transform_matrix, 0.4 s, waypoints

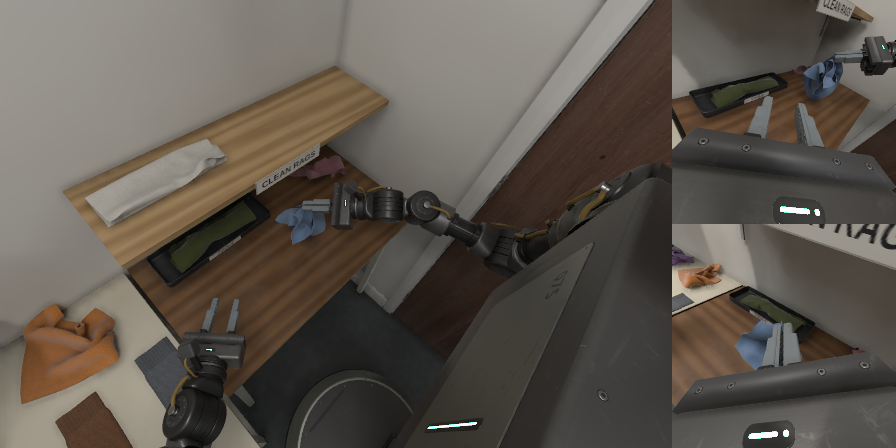R 556 -208 206, 80 50 -34, 60 -72 35, 2. L 491 98 192, 65 -73 -21, -74 -67 0, 32. Camera 224 172 868, 30 -49 -82, -73 -67 13
right matrix: 0.067 0.602 0.796 0.556 0.479 -0.719 0.503 -0.208 0.875 0.347 -0.337 0.206; gripper: 0.002
left matrix: 0.142 -0.743 0.654 0.491 -0.155 -0.669 -0.727 0.098 0.978 0.002 -0.210 0.192; gripper: 0.032

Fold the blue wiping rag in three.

right matrix: 0.077 0.580 0.811 0.540 0.213 -0.804 0.554 -0.177 0.974 0.130 -0.186 0.272; gripper: 0.000
